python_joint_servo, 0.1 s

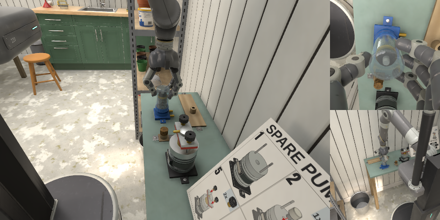R joints -27 48 -15 111 20 29 -13, 541 122 126, 0 0 -100, 100 -4 0, 49, tips 0 -35 176, 30 25 176, 0 38 178, -30 25 176. Torso joints 926. Base. Camera 394 -486 481, 21 78 -59, 97 -22 6
arm.servo_j([-0.469, 0.831, -0.261, 1.935, 0.345, 0.502, -0.234])
arm.gripper.move(0.049)
arm.move_thumb(0.000, -0.035, 0.176)
arm.move_index(0.030, 0.025, 0.176)
arm.move_middle(0.000, 0.038, 0.178)
arm.move_ring(-0.030, 0.025, 0.176)
torso.move(0.926)
base.move(0.000, 0.000, 0.000)

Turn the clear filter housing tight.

arm.servo_j([-0.571, 0.856, -0.386, 1.933, 0.523, 0.556, 0.054])
arm.gripper.move(0.034)
arm.move_thumb(0.000, -0.022, 0.172)
arm.move_index(0.030, 0.025, 0.177)
arm.move_middle(0.000, 0.022, 0.175)
torso.move(0.925)
